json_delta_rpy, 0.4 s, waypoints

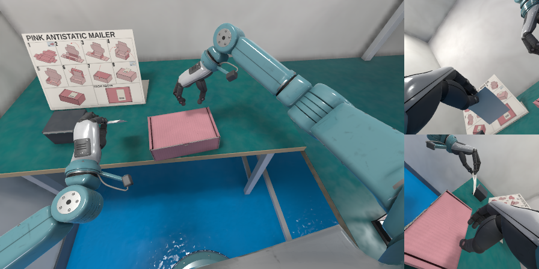R 598 -97 153, 3 2 -100, 18 98 2, 40, tips 15 20 124, 21 74 125, 4 74 125. L 528 171 184, 88 -4 -47, -47 1 -88, 0, tips 15 -42 123, 21 -52 125, 5 -53 125. Base. Head -14 52. Camera 145 -19 546, 60 -15 -78, -25 -97 0

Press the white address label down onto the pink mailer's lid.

{"right": {"position": {"x": -0.3, "y": -0.3, "z": -0.2}, "rotation": {"roll": 0.1, "pitch": -0.1, "yaw": 0.0}, "thumb": {"thumb_x": 0.1, "thumb_y": -0.3, "thumb_z": 0.1}, "index": {"index_x": -0.1, "index_y": -0.6, "index_z": 0.0}, "middle": {"middle_x": 0.0, "middle_y": -0.1, "middle_z": 0.0}}, "left": {"position": {"x": 0.4, "y": -164.5, "z": -20.1}, "rotation": {"roll": 0.2, "pitch": -0.3, "yaw": 0.8}, "thumb": {"thumb_x": 1.1, "thumb_y": -11.2, "thumb_z": -4.1}, "index": {"index_x": -0.7, "index_y": 9.7, "index_z": -3.8}, "middle": {"middle_x": 0.1, "middle_y": 4.0, "middle_z": -2.0}}, "base": {"forward": 0.0, "left": -0.2, "turn_left": 0.0}}
